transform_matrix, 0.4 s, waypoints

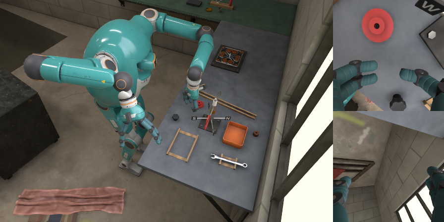R 367 -495 273, 41 -33 -85, 89 34 30, 126, tips 0 -75 146, 12 74 147, -12 74 147. L 425 -38 39, 1 2 -100, 72 -69 -1, 33, tips 0 26 129, 12 -24 131, -12 -25 131. Base. Camera 660 -965 1075, -25 61 -75, 92 40 2
right matrix: -0.190 0.893 0.407 0.367 0.881 0.339 -0.331 -0.495 -0.434 0.295 -0.851 0.273; gripper: 0.126; thumb: 0.000 -0.075 0.146; index: 0.012 0.074 0.147; middle: -0.012 0.074 0.147
left matrix: 0.692 0.721 0.005 0.425 0.721 -0.692 0.015 -0.038 0.015 -0.007 -1.000 0.039; gripper: 0.033; thumb: 0.000 0.026 0.129; index: 0.012 -0.024 0.131; middle: -0.012 -0.025 0.131
base: 0.000 0.000 0.000

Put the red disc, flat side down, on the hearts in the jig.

right matrix: -0.190 0.893 0.407 0.367 0.881 0.338 -0.331 -0.496 -0.434 0.295 -0.851 0.273
left matrix: 0.942 0.337 0.007 0.434 0.337 -0.942 0.007 -0.020 0.009 -0.005 -1.000 0.040; index: 0.012 -0.025 0.131; middle: -0.012 -0.024 0.131
